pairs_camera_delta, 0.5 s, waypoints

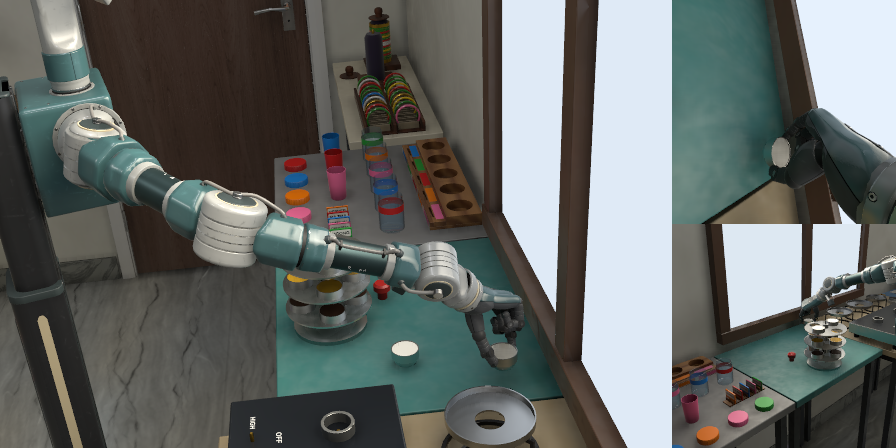R 278 209 1482, 35 91 22, 64 -40 66, 28, tips 15 17 124, 15 75 125, 7 45 63, -10 42 56, -22 41 52. Base. Camera 1745, -9 -89 -46

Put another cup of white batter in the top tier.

position x=-107 y=-126 z=+33 rotation rx=-1.6 ry=-17.9 rz=-9.2 grip=-15 thumb thumb_x=+0 thumb_y=+11 thumb_z=-2 index index_x=+1 index_y=-12 index_z=-2 middle middle_x=+0 middle_y=+0 middle_z=+0 ring ring_x=+0 ring_y=+0 ring_z=+0 little little_x=+0 little_y=+0 little_z=+0 | base forward=+0 left=+0 turn_left=+0.0
